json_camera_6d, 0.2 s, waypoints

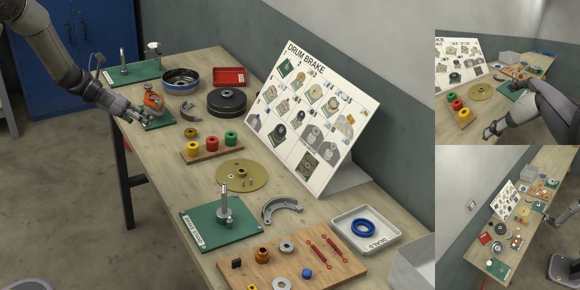R -207 -81 1277, 53 36 77, 66 39 -64, 81, tips 13 -11 103, 20 89 104, 5 90 105, -9 34 55. Base. Camera 898, 0 -81 -59
{"arm": {"position": [-0.207, -0.081, 1.277], "rotation": [0.530, -0.847, 0.029, 0.662, 0.393, -0.638], "gripper": 0.081, "thumb": [0.013, -0.011, 0.103], "index": [0.020, 0.089, 0.104], "middle": [0.005, 0.090, 0.105], "ring": [-0.009, 0.034, 0.055]}, "base": [0.000, 0.000, 0.000]}

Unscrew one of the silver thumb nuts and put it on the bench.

{"arm": {"position": [-0.207, -0.083, 1.280], "rotation": [0.530, -0.847, 0.031, 0.662, 0.391, -0.640], "gripper": 0.081, "thumb": [0.013, -0.010, 0.103], "index": [0.020, 0.089, 0.104], "middle": [0.005, 0.090, 0.105], "ring": [-0.009, 0.034, 0.055]}, "base": [0.026, 0.025, -0.002]}
